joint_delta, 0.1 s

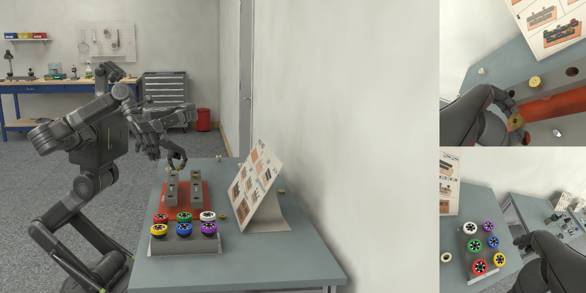R joints 132 71 -94 101 -104 97 -128, 473 -431 321, 0 0 -100, 88 -47 0, 96, tips 15 -12 123, 21 106 124, 4 106 125, -13 107 122, -28 104 102. L joints 102 11 -93 116 72 -115 140, 396 24 117, -1 1 -100, -78 -63 0, 22, tips 16 -29 124, 23 -67 125, 6 -65 125, -10 -42 56, -22 -42 50. Torso joints 225. Base. Camera 1093 -1653 706, -27 93 -26, 96 28 -1

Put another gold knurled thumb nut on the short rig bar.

L524431480418565502589485t501485496i499507498m500508497r500500500l500500500 B500500500
